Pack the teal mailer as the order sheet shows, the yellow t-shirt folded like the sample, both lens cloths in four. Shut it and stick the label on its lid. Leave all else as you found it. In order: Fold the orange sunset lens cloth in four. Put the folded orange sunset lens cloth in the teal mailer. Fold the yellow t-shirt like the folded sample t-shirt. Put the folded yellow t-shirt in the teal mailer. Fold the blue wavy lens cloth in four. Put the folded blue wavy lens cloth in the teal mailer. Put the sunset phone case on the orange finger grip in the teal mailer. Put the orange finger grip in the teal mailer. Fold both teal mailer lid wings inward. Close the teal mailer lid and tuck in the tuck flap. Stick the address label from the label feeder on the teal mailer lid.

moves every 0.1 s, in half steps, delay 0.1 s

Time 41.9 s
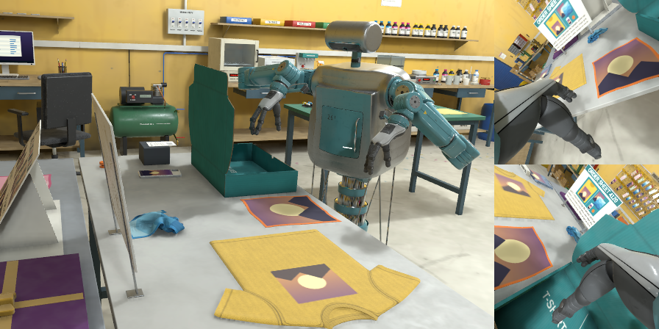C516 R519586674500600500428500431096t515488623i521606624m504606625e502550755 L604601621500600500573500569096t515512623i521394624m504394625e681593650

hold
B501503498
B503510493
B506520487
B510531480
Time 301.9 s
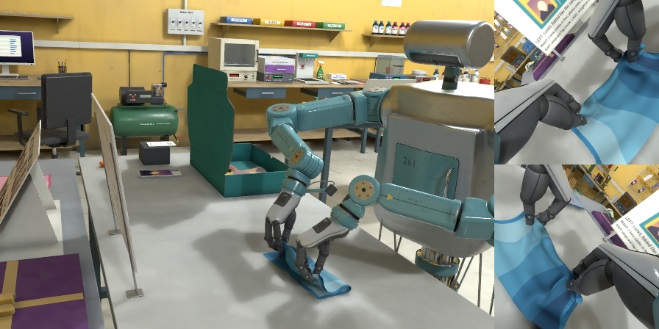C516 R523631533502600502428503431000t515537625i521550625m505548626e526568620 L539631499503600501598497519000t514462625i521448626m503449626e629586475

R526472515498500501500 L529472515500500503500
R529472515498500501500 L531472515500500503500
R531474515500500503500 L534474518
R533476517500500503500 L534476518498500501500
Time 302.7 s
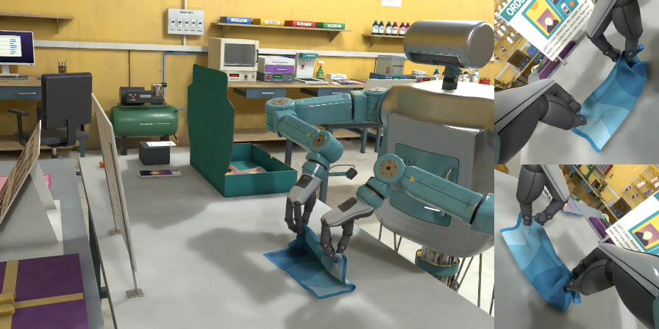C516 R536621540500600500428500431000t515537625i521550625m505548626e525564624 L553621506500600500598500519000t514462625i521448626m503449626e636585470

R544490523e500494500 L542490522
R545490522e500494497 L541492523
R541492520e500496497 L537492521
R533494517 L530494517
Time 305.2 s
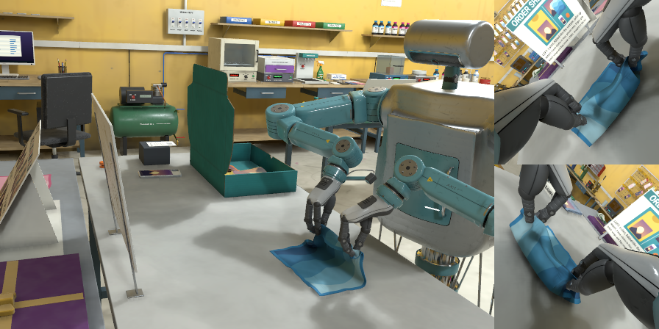C516 R548625548496600496425494434000t515537625i521550625m505548626e526569625 L563622513494600499598506516000t514462625i521448626m503449626e643587468

R492510499494500508500 L488510495498500510500
R490508498494500508500 L486510493496500511500
R490508498492500509500 L486510493498500513500
R490508498492500509500e500504503 L486510493498500513500
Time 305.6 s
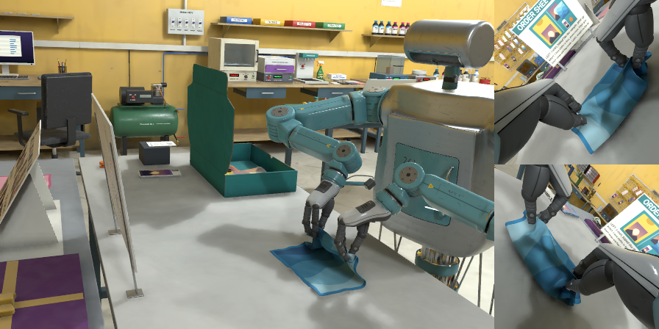C516 R546627547490599491426487434000t515537625i521550625m505548626e527571627 L560624512487599498598513516000t514462625i521448626m503449626e645589469

R489508496492500509500 L485510492498500513500
R488508495491500511500 L484510493498500513500
R486508496489500512500 L482512491497500515500
R485508497489500512500 L481514493499500517500
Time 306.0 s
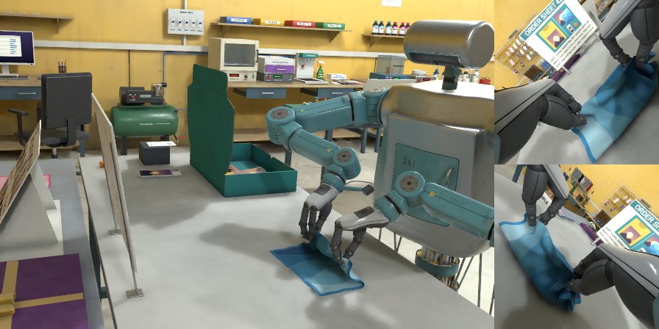C516 R544629546483597485427478435000t515537625i521550625m505548626e527573627 L556627510478598496596522516000t514462625i521448626m503449626e647592469

R483508496488500513500 L481516490497500518500
R485510495489500512500 L481514490496500517500
R485508495489500512500 L484512493497500515500
R488506495489500509500 L488510495498500513500
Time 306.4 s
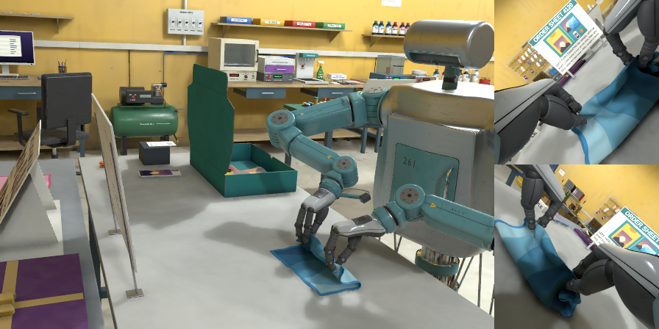C516 R540631545474594478430466438000t515537625i521550625m505548626e528576629 L552629509466594494593534515000t514462625i521448626m503450626e650596471

R492504496492500506500 L490508495498500510500
R496502498
hold
hold
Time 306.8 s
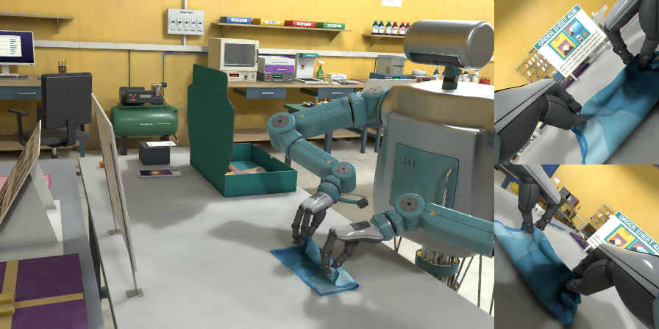C516 R538631544470591473431459440000t515537625i521550625m505548626e528578630 L549631508460591493590540515000t514462625i521448626m503450626e651598472

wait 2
R493500498497500503500 L496500498498500504500
R487498498495500507500 L492500494499500508500
R485498497494500508500e500498500 L489502493498500510500
R486498496495500507500 L491502492499500508500
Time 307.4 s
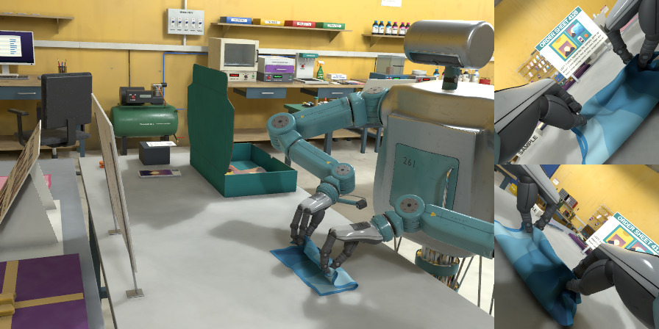C516 R536631544468590471432457440000t515537625i521550625m505548626e528578631 L548631507457590493589543515000t514462625i521448626m503450625e652599473

R492500496495500504500 L495500497500500506500
hold
R500500500
hold
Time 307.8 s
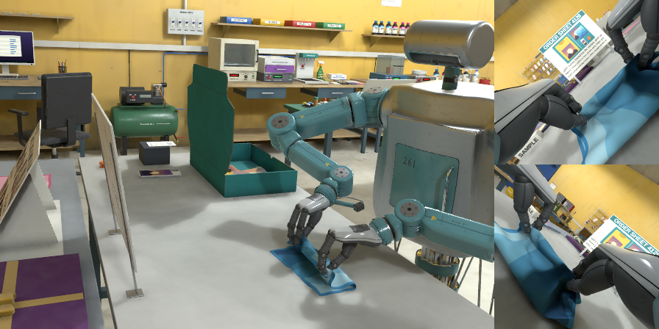C516 R535631543465588469434453442000t515537625i521550625m505548626e528578631 L547631506454588492587547515000t514462625i521448626m503450625e653600473

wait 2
R497500500t501513495i499493497m499497497 L496500498t502486495i499509496m501502498
R493500498t500501498i500506500m499509499 L495500497t501500498i500496500m501491500
R490500498t500488499i500517501m499520500 L493500495t501513499i500484500m501485500
R490500498t500483500i500519501m500524502 L492500494t501517499i500481500m500482500
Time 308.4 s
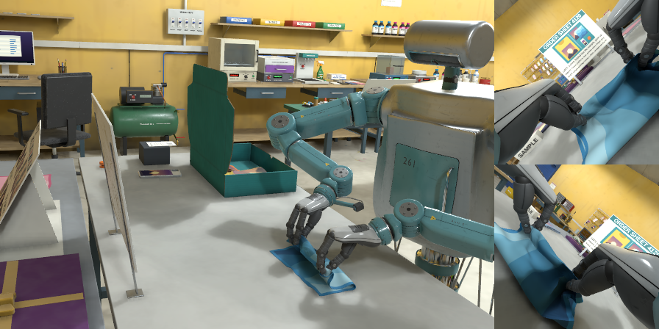C516 R534631543465588469434453442000t515537625i521551625m504550625e528578631 L547631506454588492587547515000t515462625i521447626m504447625e652600473

R487500498i500518499m500517500 L492500494t500517500i500483499m500485500
R487500498t500492500i500510499 L492498494t500509500
R487498498 L492498494t500503500
R489498496i500501500 L492498494i500499500
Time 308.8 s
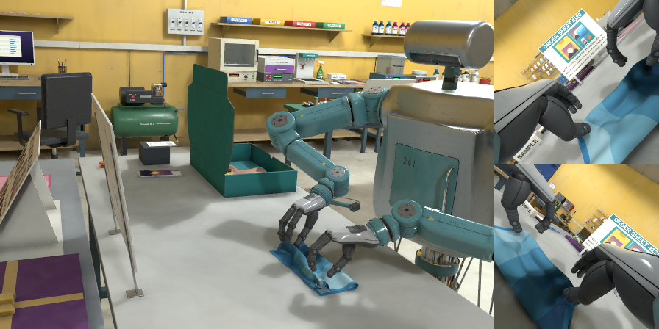C516 R531631542465588469434453442036t515521625i521572625m504573625e528577632 L545631505454588492587547515036t515479624i521428625m504428625e651599473

R492500496 L493500495
R493500498 L495500497
hold
hold
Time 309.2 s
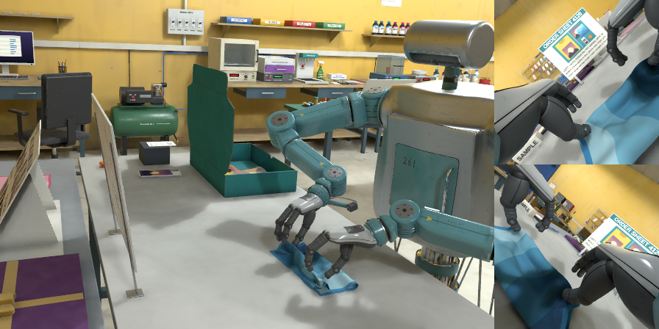C516 R530631542465588469434453442038t515521624i521573625m504573625e528577632 L543631504454588492587547515038t515480624i521427625m504427625e650599473

L500500500
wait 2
R499490498503498497500t500495500i500505500m500504500 L499492498500500497500e496486493
R500480497505496496500 L499482496e492478488
R499470496505496493500 L498472494500500494500e490476485
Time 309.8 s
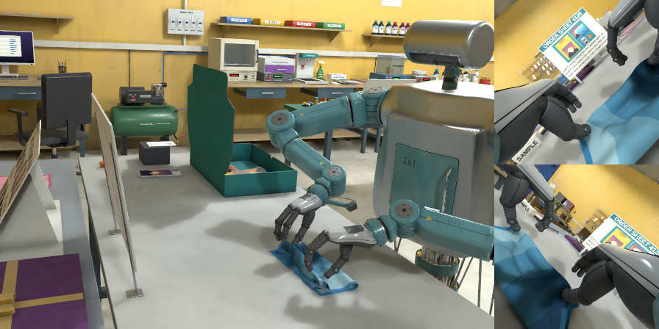C516 R529630542465589469434454441039t515520624i521574625m504574625e528576632 L543630504454589492587546515038t515480624i521427625m504427625e650598473

R499468496506494492500 L499470493502500493500e488478486
R499468496509492492500 L498466491502500493500
R500470494509490492500 L501468492502500493500
R504478492508488494500 L505470490501500492500
